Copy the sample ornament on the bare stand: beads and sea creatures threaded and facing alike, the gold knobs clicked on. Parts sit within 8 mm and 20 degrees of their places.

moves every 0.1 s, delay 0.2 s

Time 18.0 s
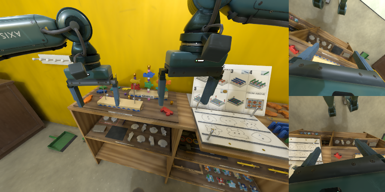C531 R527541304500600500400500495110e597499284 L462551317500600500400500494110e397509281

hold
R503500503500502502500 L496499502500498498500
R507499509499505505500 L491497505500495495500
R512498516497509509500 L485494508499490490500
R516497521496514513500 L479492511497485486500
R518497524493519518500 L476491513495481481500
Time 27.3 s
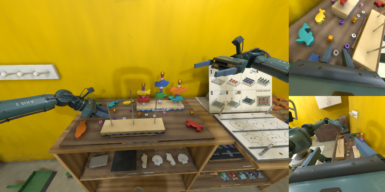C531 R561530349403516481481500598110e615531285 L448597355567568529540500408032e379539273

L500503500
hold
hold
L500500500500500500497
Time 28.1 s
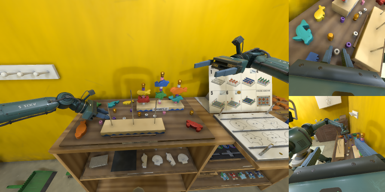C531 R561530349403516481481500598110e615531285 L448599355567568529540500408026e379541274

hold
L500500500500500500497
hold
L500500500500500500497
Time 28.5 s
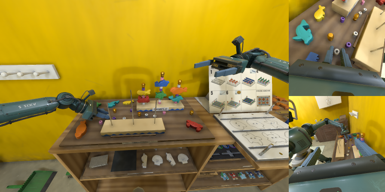C531 R561530349403516481481500598110e615531285 L448599355567568529540500408020e379541274

hold
L500500500500500500497
hold
L500500500500500500497
L500500500500500500497
L500500500500500500497
L500500500500500500497
hold
L500496500500500500497
L500488500
L500478500
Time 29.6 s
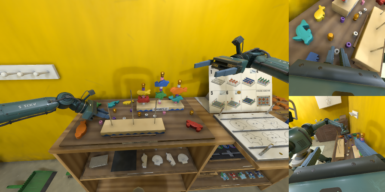C531 R561530349403516481481500598110e615531285 L448599355567568529540500408017e379541274

L501469499500501501500
L506462496500503501500
L513457492500504500500e502479498
L519455488499505500500e503479499
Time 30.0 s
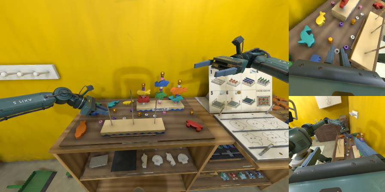C531 R561530349403516481481500598110e615531285 L448591355567568529539501408017e379538272

L523455486499506500500e505480501
L523457485500506500500
L523458484500506500500
L520464479500506500500
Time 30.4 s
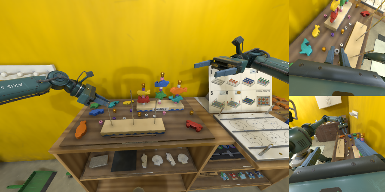C531 R561530349403516481481500598110e615531286 L455573351569569524533500406017e380530272

L515474473500505500500
L508486473500503500500
L504494478499502500500
L502498486
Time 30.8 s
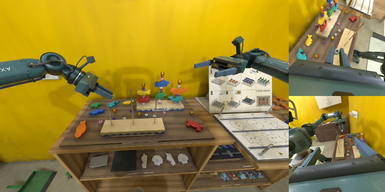C531 R561530349403516481481500598110e615531285 L463559344570569519526500403017e381524271

L501500494500501500500
hold
hold
hold
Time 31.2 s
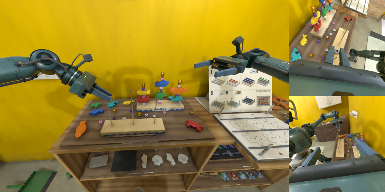C531 R561530349403516481481500598110e615531285 L465556336571569517523500403017e379524267

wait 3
L499500499
L497502498
L496503497500500499500
L496503497
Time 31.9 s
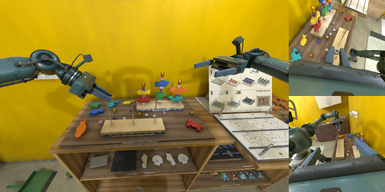C531 R561530349403516481481500598110e615531285 L464556335571569517523500403017e379524267

L497503497
L497503496
L496504497
L497504498
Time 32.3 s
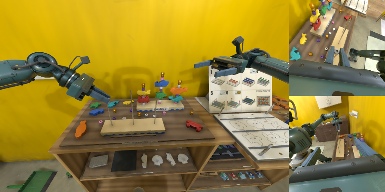C531 R561530349403516481481500598110e615531285 L463557334571568517523500403017e377525266

L499505499
L500506500
L500506500e500499499
L500506500e500498499
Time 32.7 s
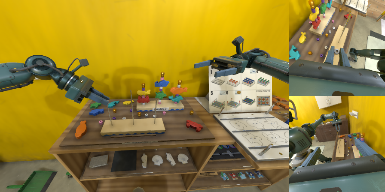C531 R561530349403516481481500598110e615531285 L462559333571568517523500403017e376526265

L500505500
L500505500
L500504500
hold
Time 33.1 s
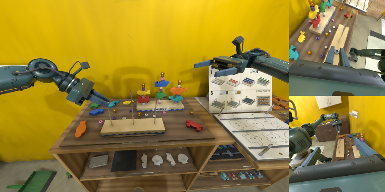C531 R561530349403516481481500598110e615531285 L462562333571568517523500403017e376526265

hold
L500501500
L500507500
L500515500
L499523500
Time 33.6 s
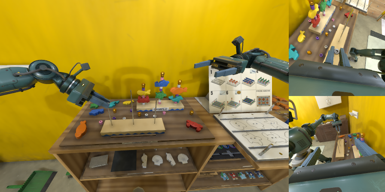C531 R561530349403516481481500598110e615531285 L462562333571568517523500403017e376526265

L499528500
L500530500
L500530500
L500530501
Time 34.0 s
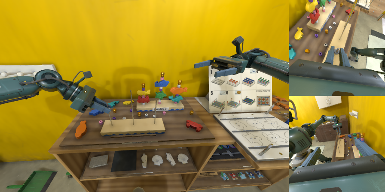C531 R561530349403516481481500598110e615531285 L462571333571568517523500403017e376530265

L500530501
L500526500e500506502
L500521500e501504503
L500514500e501504503
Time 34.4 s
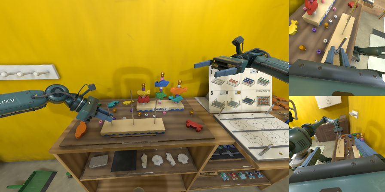C531 R561530349403516481481500598110e615531285 L462584333571568517523500403017e376534266

L500510501500500500510e499503500
Le499501499
L500502500
hold
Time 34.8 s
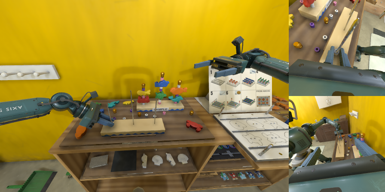C531 R561530349403516481481500598110e615532285 L462591333571568517523500403023e376536267

hold
hold
R497507501499502498460 L495494498
R492515503498504496460 L488488497
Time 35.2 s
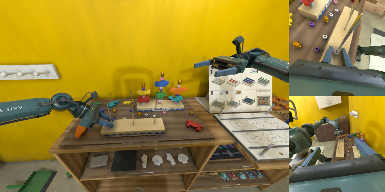C531 R561530349403516481481500598110e615531285 L462591333571568517523500403027e376536268

R488524505497508493460 L482482495500500499500
R485530507496512490460 L478479494500500498500
R483537508495518487460 L473475492501502496500
R481542510494523485460 L469470490501504493500
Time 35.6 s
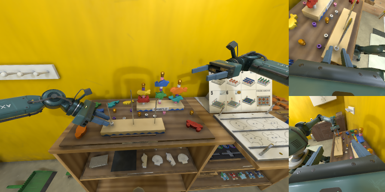C531 R558537351403523488489504599087e617532284 L456586332572568517523499403027e374536263

R481543511493526484460e512495480 L465466488500506489500
R482542511493527484468e508490484 L464464489500507487500
R484541511494529484500 L464463494501508485500
R486539511495529486500 L465462500502508484500
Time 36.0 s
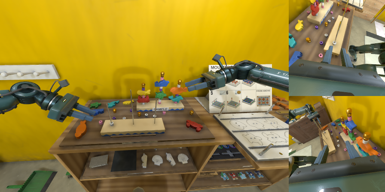C531 R549555354411543516523512596051e622532276 L443573328580558513517498401027e369538252

R487535510496528489500e495484501 L469464506501507485500
R487531509497526490500e488475507 L473467511501506486500
R489525509498522492500e479464512 L479472513501505488500
R491518507500517495500e475460512 L485479512501504491500
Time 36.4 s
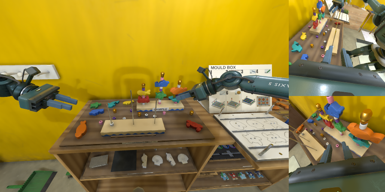C531 R543571358434561544561511578032e623527274 L429557328592539505506498400027e368539250

R493514505500513496500e474466512 L489485511500503494500
R492514504500511497500e477477513 L490486511500502495500
R491514504499511497500e483491514 L490486512500502495500
R489515504499512497500e490507517 L489485513501502495500
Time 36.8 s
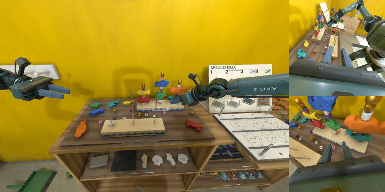C531 R539578360448565555577506564032e613512278 L423549332596528501501498400027e371538257

R485517506500514497500e494523522 L486481517501503494500
R482518508501514497500e493531526 L484478519501503493500
R484514507501511498500e492528522 L487482517500502495500
R489508504501507499500e494518514 L492488510500501497500
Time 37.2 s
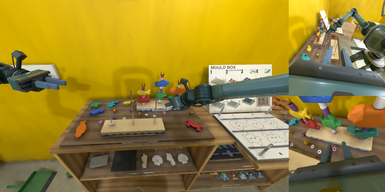C531 R534584362462568562586503550032e608514286 L418542338598521497498499400027e374537265

R494503501e497510507 L496494504
hold
hold
hold
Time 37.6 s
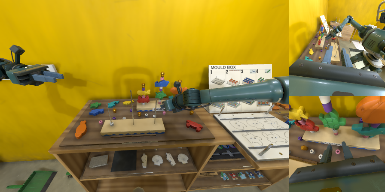C531 R529589364471568567592500540032e605522292 L414537343599516495495500400027e379536273

L500500500
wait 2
R500507498500501500500e501509502
R499514496e504518503
R499520496
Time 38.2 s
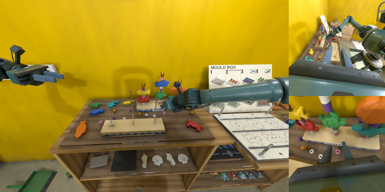C531 R529589364470568567592500540032e605522292 L414537343599516495495500400027e379536273

R499520497
R499517498 L500500500
R500512500500500499500
R500506500
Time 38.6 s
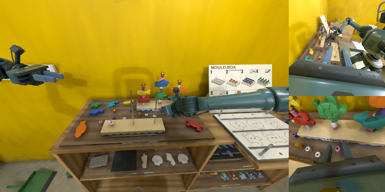C531 R529596362471568567592500539032e606529294 L414537343599516496495500400027e379536273

R500503500
hold
hold
R500500500500500500497
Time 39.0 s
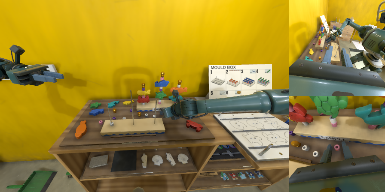C531 R529599362472568567592499539032e606531295 L414537343599516496495500400027e379536273

hold
R500500500500500500497
hold
R500500500500500500497
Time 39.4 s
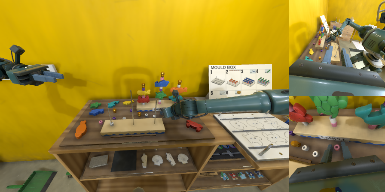C531 R529599362472568567592499539026e606531295 L414537343599516496495500400027e379536273

hold
R500500500500500500497
hold
R500500500500500500497
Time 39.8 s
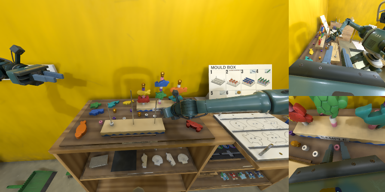C531 R529599362472568567592499539023e606531295 L414537343599516495495500400027e379536273

hold
R500500500500500500497
hold
R500500500500500500497
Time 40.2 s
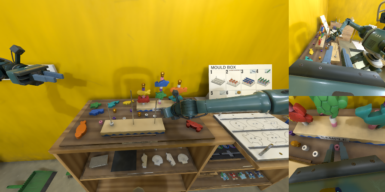C531 R529599362472568567592499539016e606531295 L414537343599516495495500400027e379536273

hold
R500500500500500500497
R500500500500500500497
hold
R500498500500500500497
R500491500
R500481500
R500468500e501480493
R499458499e502474490
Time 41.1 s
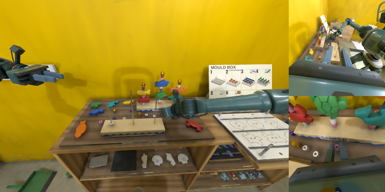C531 R529598362472568567592499539016e606531294 L414537343599516495495500400027e379536273

R497451498e501472489
R494448496e499473489
R484449491500500501500e493473493
R475453486e487474497
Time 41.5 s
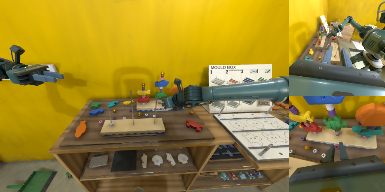C531 R529582362472568567592499539016e607521291 L414537343599515495495500400027e379536273

R468458482e481474500
R464462479e477474502
R462463478e474474502
R462464478e472474501
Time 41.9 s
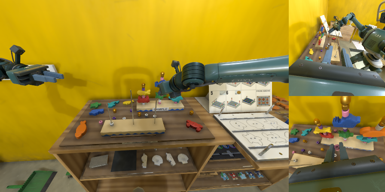C531 R520561357471568567592500539016e602510289 L414537343599516495495500400027e379536273

R460468478e470476500
R458473477e467477501
R459482477e466481501
R463489478e468485501
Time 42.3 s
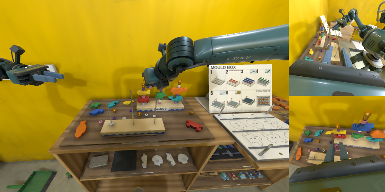C531 R504547347471568567592500539016e590499289 L414537343599516495495500400027e379536273

R471495483e475490501
R480498489e483494501
R490500495500499501500e492497500
Re498499500
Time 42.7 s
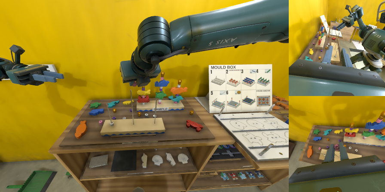C531 R488541339472568567592499539016e577493290 L414537343599516495495500400027e379536273

R500500500
hold
hold
hold
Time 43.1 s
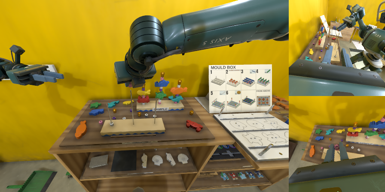C531 R486541337471568567592500540016e575492290 L414537343599516495495500400027e379536273

hold
R500501499
R501502497
R501502495
R501502495500501500500
R500504496
R500506498
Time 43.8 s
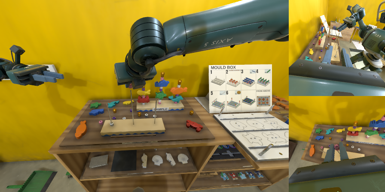C531 R486542336471568567592500540016e575492289 L414537343599516496495500400027e379536273

R500506499
R500505499
R500506499
R500506500
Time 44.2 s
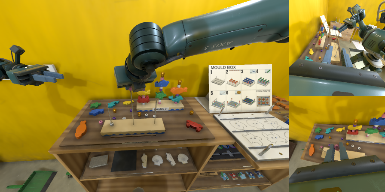C531 R486544335471568567592500539016e575492290 L414537343599516496495500400027e379536273

R500506500
R500505500
hold
hold
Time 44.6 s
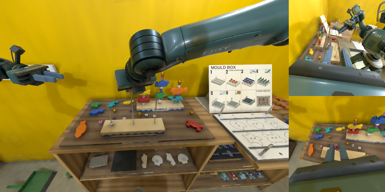C531 R486546335471568567592500539016e575493290 L414537343599516496495500400027e379536273

hold
R500508500
R500517500
R500525500
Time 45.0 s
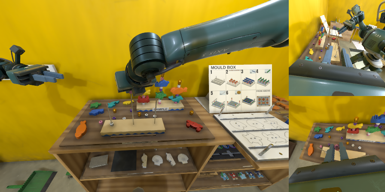C531 R486547335471568567592500539016e575493291 L414537343599516496495500400027e379536273

R500529500
R500532500e492509509
R500533501
R499533500
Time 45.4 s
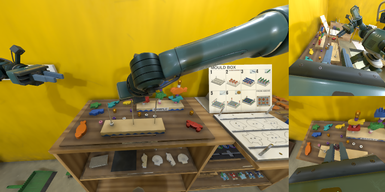C531 R486556335471568567592500539016e573496294 L414537343599516496495500400027e379536273

R500533500
R500533501501499499497
R500532501501499499497e491514511
R500532500e490515511
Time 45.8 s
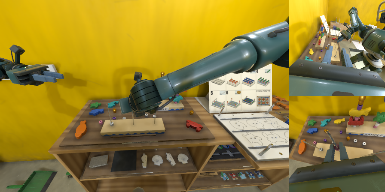C531 R486570335471568567592500539016e570501299 L414537343599516496496500400027e379536273

R500532500e491517511
R500528500e493517510
R500523500500500500497e494515508
R500517500500500500497e496511506
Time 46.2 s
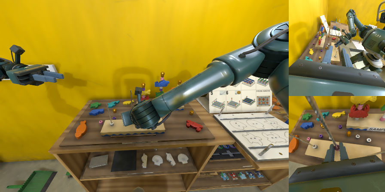C531 R486582335471568567592499540016e566508303 L414537343599516496495500400027e379536273

R500511500500500500511
R500505500
hold
hold
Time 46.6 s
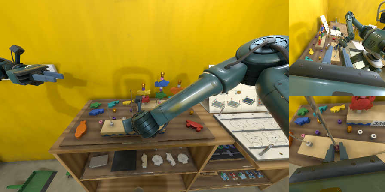C531 R486591335471568567592500540021e564513306 L414537343599516496495500400027e379536273

hold
hold
R502494495
R505487488
R506479484
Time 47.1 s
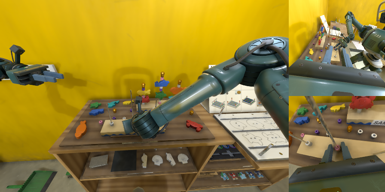C531 R486591334471568567592500540027e564513306 L414537343599516495495500400027e379536273

R506473483499500501500e510479487
R504463484e510473482
R502454485e511470478
R502448486
